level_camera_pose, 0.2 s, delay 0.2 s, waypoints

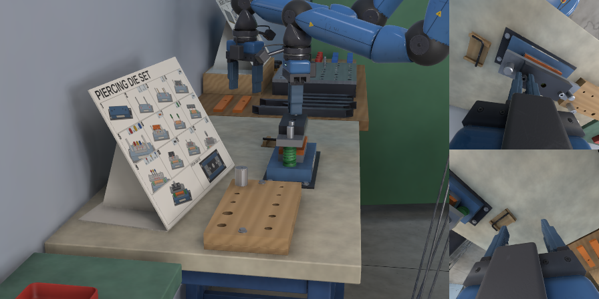R 53 356 1812, 0 100 0, -76 0 65, 70. L 169 375 1622, 0 100 0, 11 0 -99, 13. Base. Camera 513, 0 28 96, 100 1 0
R513589703500600500424500565070 L542594655500600500511500401013 B500500500

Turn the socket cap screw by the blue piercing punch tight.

L542594656499600501460500408000
